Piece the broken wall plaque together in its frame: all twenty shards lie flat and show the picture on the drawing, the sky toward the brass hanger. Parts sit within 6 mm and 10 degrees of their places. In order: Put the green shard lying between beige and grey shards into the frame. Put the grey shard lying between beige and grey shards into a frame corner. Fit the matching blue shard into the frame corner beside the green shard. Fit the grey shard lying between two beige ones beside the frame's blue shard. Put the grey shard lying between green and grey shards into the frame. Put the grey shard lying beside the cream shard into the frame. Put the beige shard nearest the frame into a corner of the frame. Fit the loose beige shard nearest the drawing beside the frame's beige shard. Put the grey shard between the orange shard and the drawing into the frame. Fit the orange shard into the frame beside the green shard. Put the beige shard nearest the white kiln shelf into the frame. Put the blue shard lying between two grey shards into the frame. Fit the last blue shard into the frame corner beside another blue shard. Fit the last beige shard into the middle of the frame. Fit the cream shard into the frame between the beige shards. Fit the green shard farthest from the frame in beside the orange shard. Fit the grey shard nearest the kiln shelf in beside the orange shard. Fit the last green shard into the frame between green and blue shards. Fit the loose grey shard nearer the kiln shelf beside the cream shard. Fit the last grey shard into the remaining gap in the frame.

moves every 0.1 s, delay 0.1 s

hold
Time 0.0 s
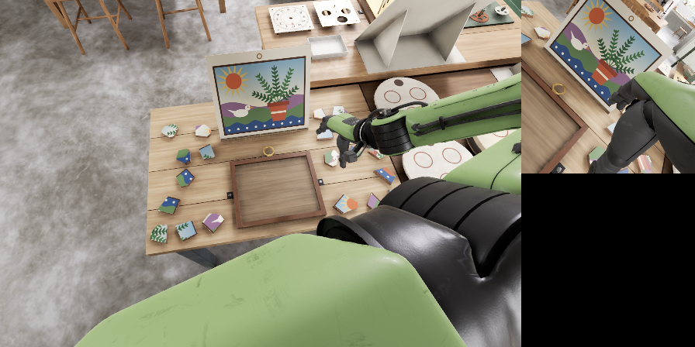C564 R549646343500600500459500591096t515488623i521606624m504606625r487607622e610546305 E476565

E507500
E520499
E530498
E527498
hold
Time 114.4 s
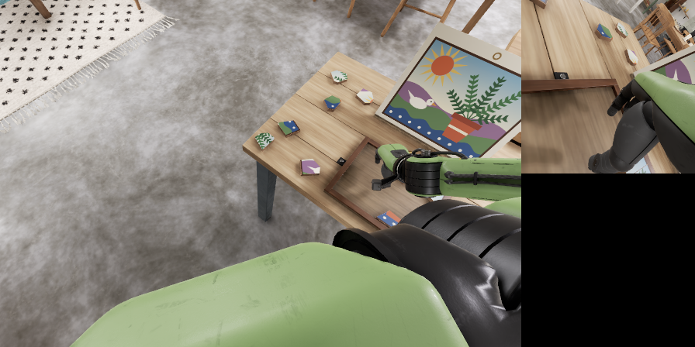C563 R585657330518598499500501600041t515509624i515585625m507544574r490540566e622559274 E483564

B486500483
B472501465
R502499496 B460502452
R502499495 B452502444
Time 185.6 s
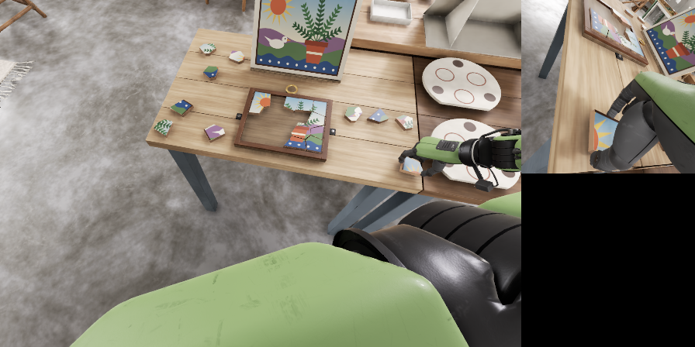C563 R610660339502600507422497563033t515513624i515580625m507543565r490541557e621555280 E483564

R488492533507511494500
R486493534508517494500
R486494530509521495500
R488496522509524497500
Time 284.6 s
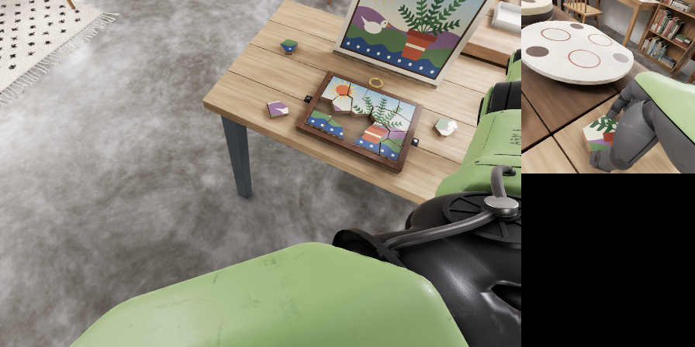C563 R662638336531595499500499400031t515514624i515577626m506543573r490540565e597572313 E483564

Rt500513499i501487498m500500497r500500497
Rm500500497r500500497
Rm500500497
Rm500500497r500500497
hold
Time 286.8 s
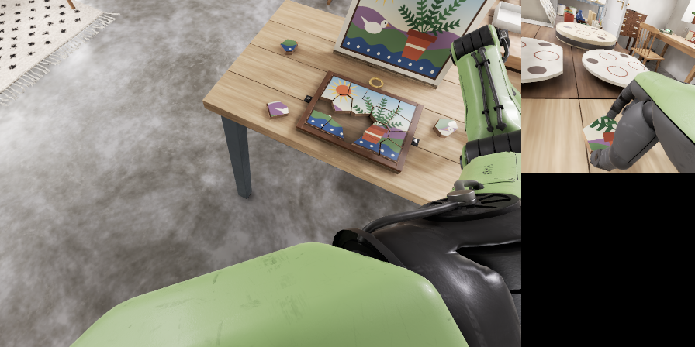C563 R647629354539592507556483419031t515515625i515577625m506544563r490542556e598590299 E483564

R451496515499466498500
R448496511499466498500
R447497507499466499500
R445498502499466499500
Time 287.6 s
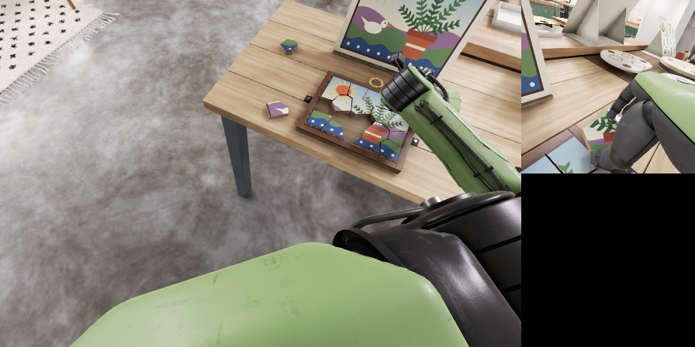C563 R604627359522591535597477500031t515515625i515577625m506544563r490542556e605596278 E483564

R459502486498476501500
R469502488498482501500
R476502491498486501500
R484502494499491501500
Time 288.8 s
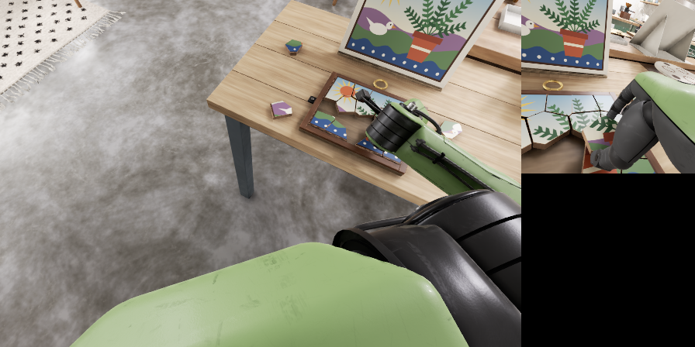C563 R582628351504593537588479543031t515515625i515577625m506544563r490542556e609594268 E483564

B500500528
hold
R501499498
hold
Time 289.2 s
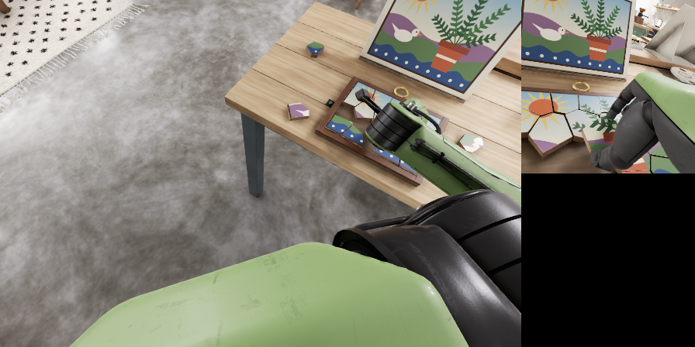C563 R582628351505593537588479543031t515515625i515577625m506544563r490542556e609594269 E483564

R500500500
hold
hold
hold
R499503498500500501500
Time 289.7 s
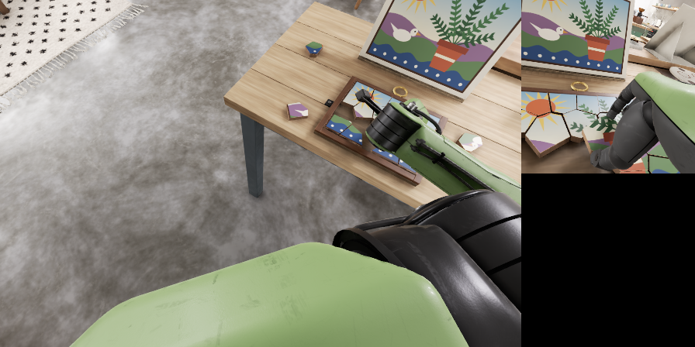C563 R582628351505593537588479543031t515515625i515577625m506544563r490542556e609594269 E483564

R499506497500499502500
R499507498
R500506499500500501500
R500506500500500501500
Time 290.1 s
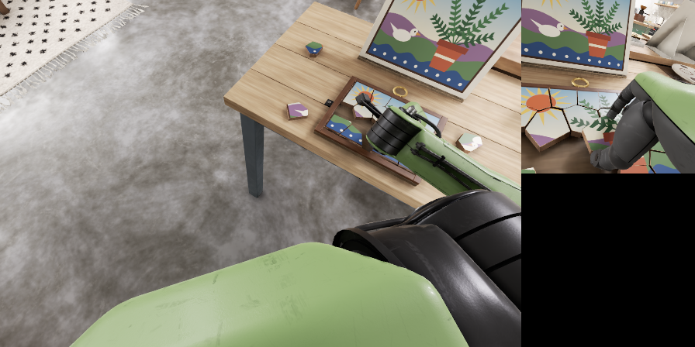C563 R582630351503593537588480543031t515515625i515577625m506544563r490542556e610594268 E483564

R500505500500500501500
R499505500499500501500
R499505500
R501503500
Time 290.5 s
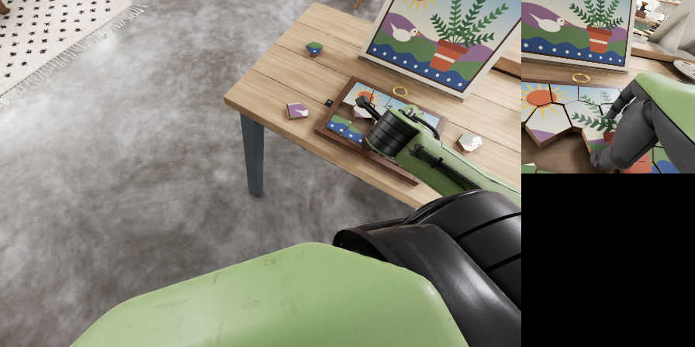C563 R582632350501593536588482543031t515515625i515577625m506544563r490542556e609595267 E483564

hold
R502500500
R502500500
hold
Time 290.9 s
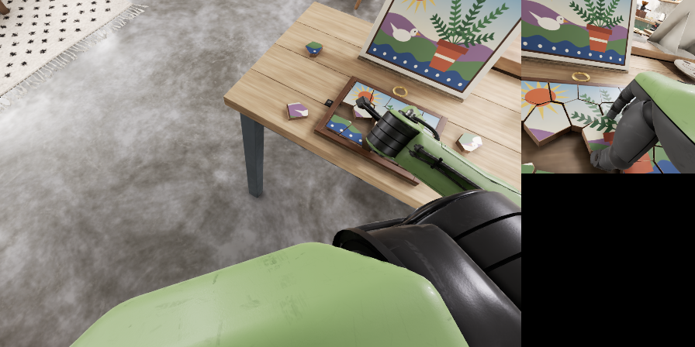C563 R582633351501593536588482543031t515515625i515577625m506544563r490542556e609595267 E483564

R501499500500500500500
hold
hold
R501501500501500500500
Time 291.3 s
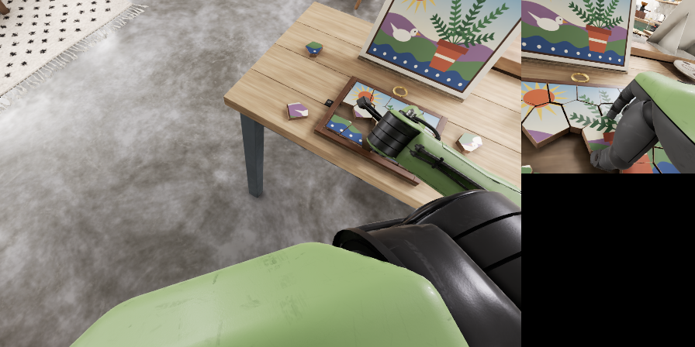C563 R583633351502593537588481543031t515515625i515577625m506544563r490542556e610594267 E483564

R502502500501500501500
hold
Rt501510499i501492499m500501500r500501500
Rt500503500i500497500m500501500r500501500
Rt500499500i500501500m500499500r500499500
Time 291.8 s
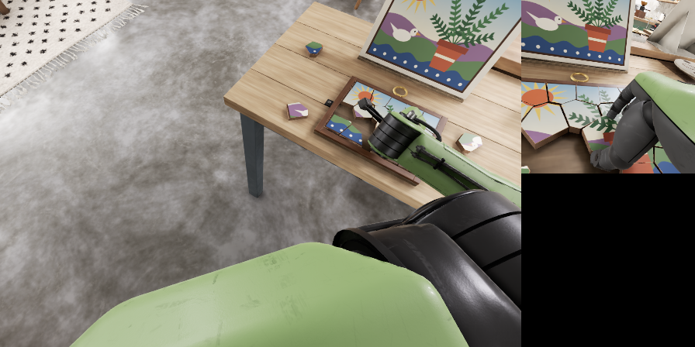C563 R583634351501593537588481543031t515515625i515577625m506544563r490543556e610593266 E483564

Rt500498500i500502500m500499500r500499500
Rt500497500i500503500
Rt500497500
Rt500497500
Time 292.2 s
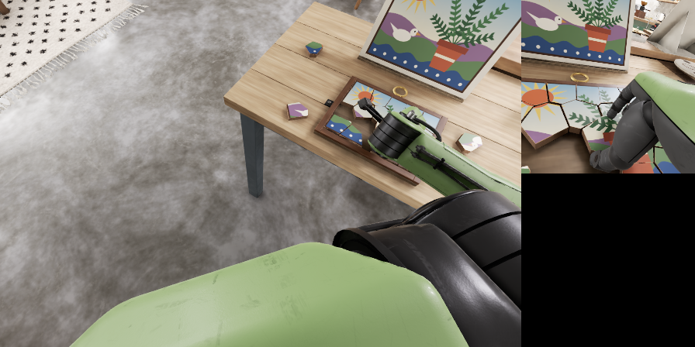C563 R583633351501593537588481543034t515513625i515580625m506544563r490542556e610593266 E483564

Rt500497500
Rt500497500
hold
hold
Rt499497500
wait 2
R500497500t499497500
R499493500501500499500
R499490501501499498500t500499500i500501500m500500502r500500502
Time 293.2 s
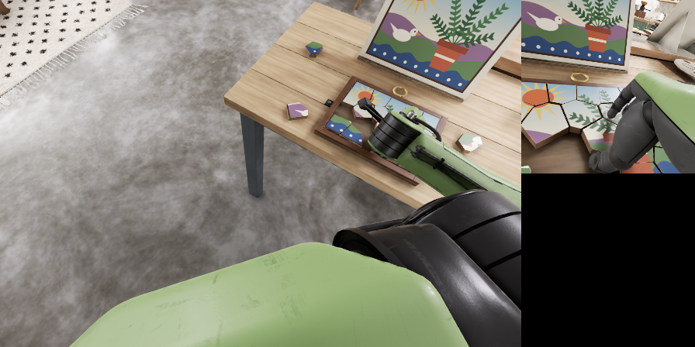C563 R583633351501593537588481543038t515510625i515581625m506544563r490542556e610593266 E483564

R500490501501497497500t500502500m500500506r500499505
R498493499t501503500m500500507r500498506
R494498497500498500500m500500506r500498506
R489500495500498502500m500500505r500499505
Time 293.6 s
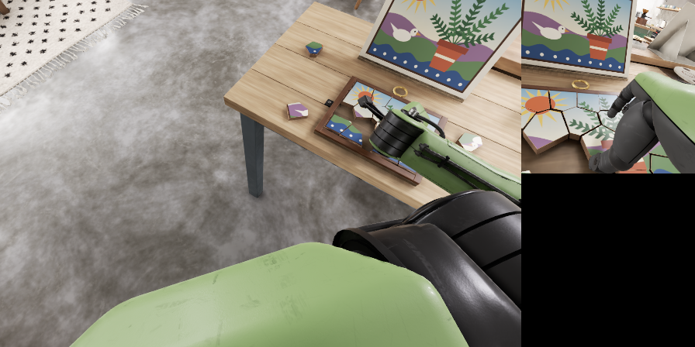C563 R583630351503592539587478545038t515510625i515582625m506544568r490541560e612590268 E483564

R487501493500497503500m500500504
R488501493500497503500
R491501495500498503500r500500501
R495504498500500502500
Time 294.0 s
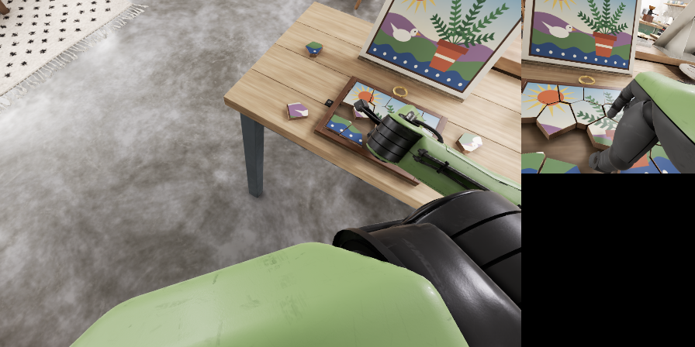C563 R578630348498592539586482548036t515511625i515582625m506544574r490540565e611591266 E483564

R498506500499501502500
R500507500499501502500
R500507500
R499505500500500501500
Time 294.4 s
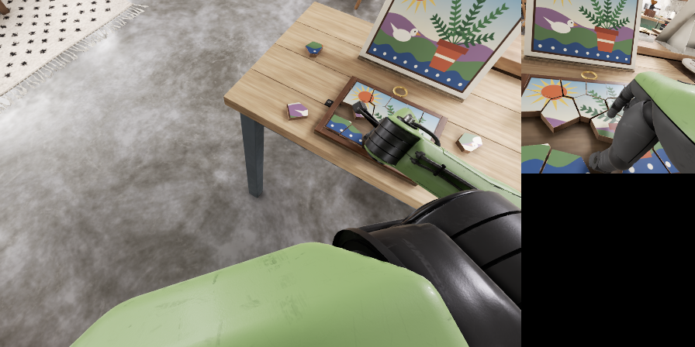C563 R577632348496592538586484548036t515511625i515582625m506544574r490540566e610594265 E483564

R498502500500500501500
R497500501501499501500
R497500502
R498500501500499500500
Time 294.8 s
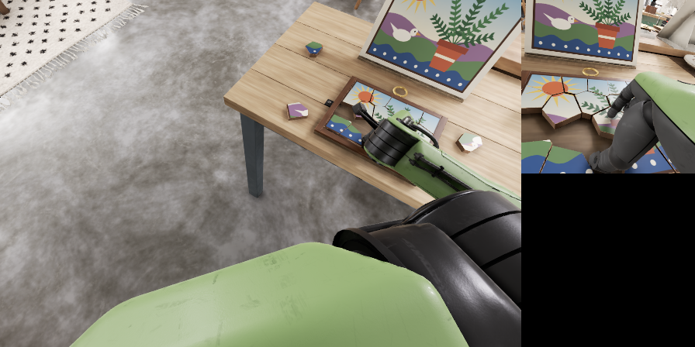C563 R576633348493592538586486549036t515512625i515582625m506544574r490540566e610594264 E483564

hold
hold
hold
R499494501501500499500
R498488505502501499500
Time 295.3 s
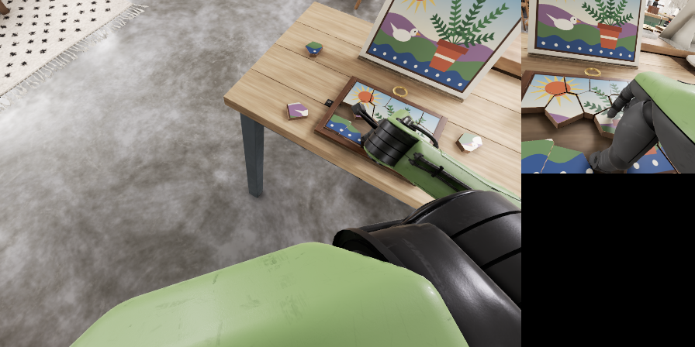C563 R576633348493592538586486549036t515512625i515582625m506544574r490540566e609595264 E483564

R496488516502502500500
R494491528501502502500t500496500i501505500
R490494543499500502500t500494500i501506500
R487495553497497501500
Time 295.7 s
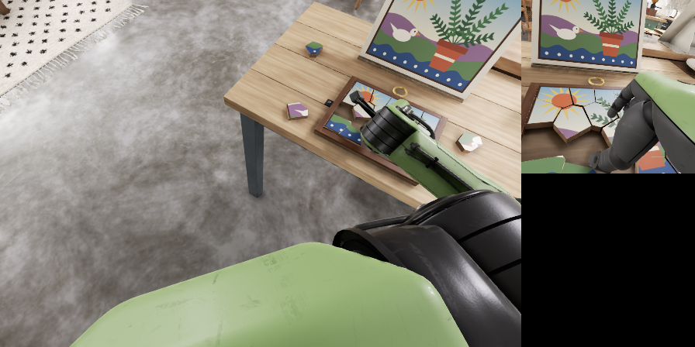C563 R574629355494591540587485547037t515511625i515583625m506544574r490540566e605600269 E483564

R483497558494492500500
R482499558492488498500
R482502557490484496500
R483504555490481494500
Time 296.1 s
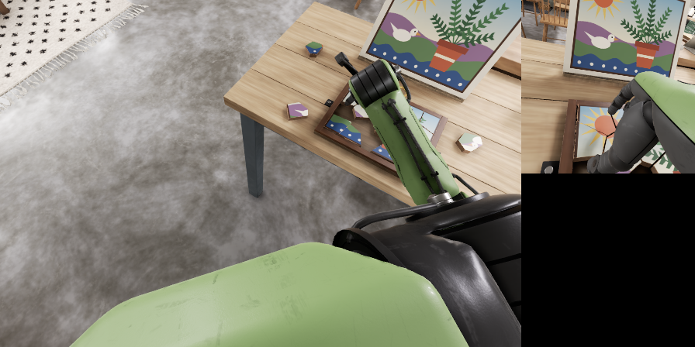C563 R567628377490594531582490557045t515506625i515587625m506544574r490540566e584612286 E483564

R482505553490479493500
R481505551491478492500
R480503550491477492500
R479502548492477492500
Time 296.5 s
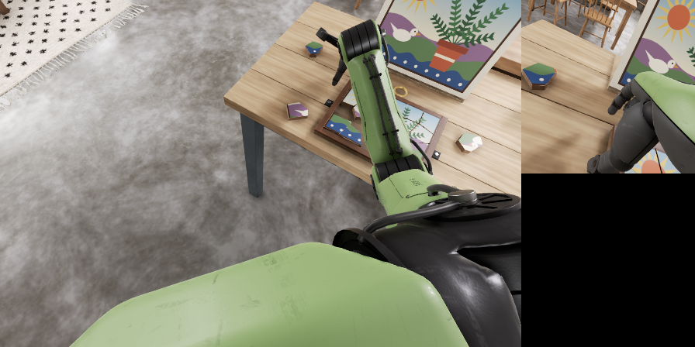C563 R559630399492599514561494579045t515506625i515587625m506544574r490540566e566610305 E483564

R480500541494479493500
R482499532496483495500
R488497522498489497500
R493497514499493498500
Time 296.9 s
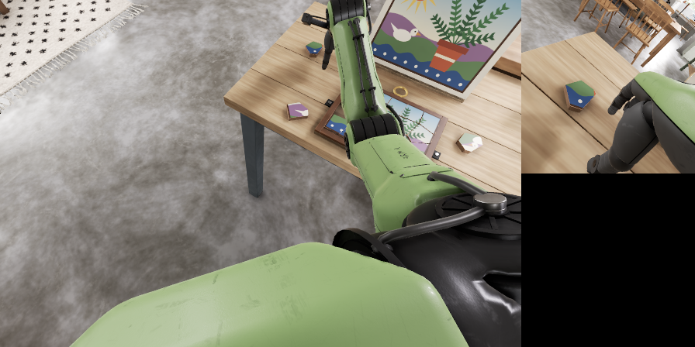C563 R551630416499600502535498594045t515506625i515587625m506544574r490540566e553599320 E483564

R496499506
hold
hold
hold
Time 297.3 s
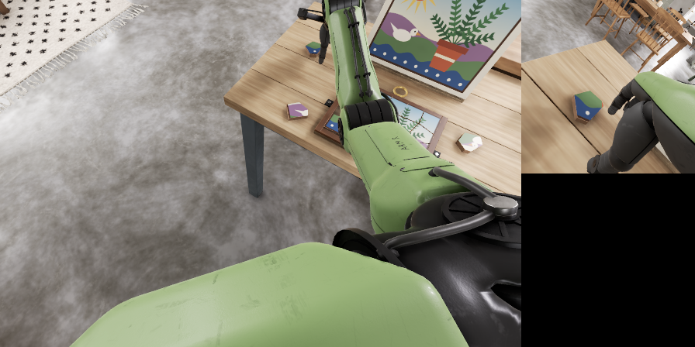C563 R549629420501600501529499596045t515506625i515587625m506544574r490540566e550595323 E483564

hold
B501500500
B510500500
B524500500
B536500499
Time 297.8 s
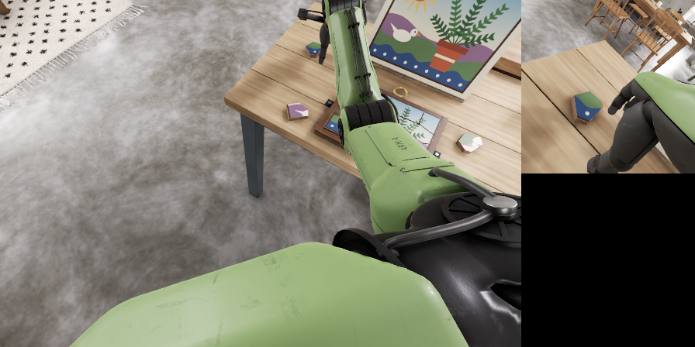C563 R549629420501600502529498596045t515506625i515587625m506544574r490540566e549596326 E483564

B537500498
B527500499
hold
hold
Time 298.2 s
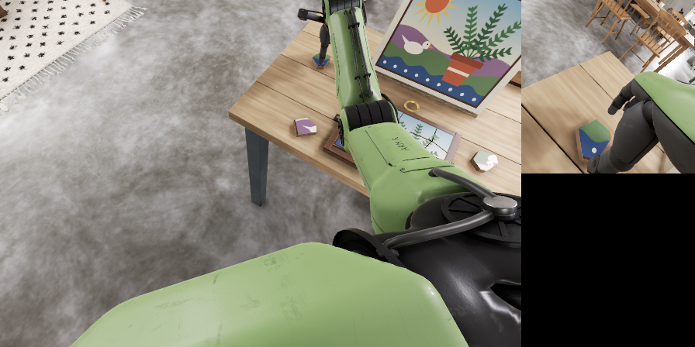C564 R549630419501600501529499596045t515506625i515587625m506544574r490540566e551595321 E483564

hold
hold
hold
hold
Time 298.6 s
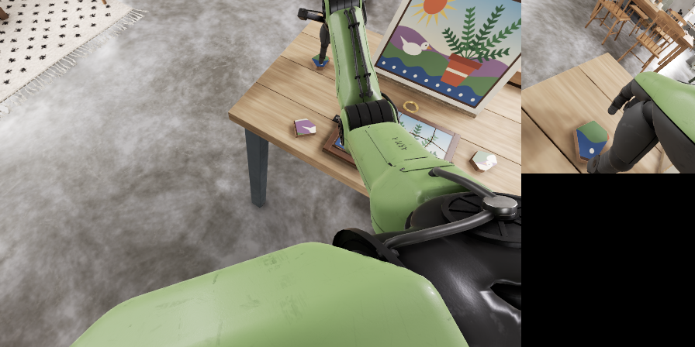C563 R549629420501600501529499596045t515506625i515587625m506544574r490540566e550596324 E483564

hold
R500505498
R500511498
R500516497
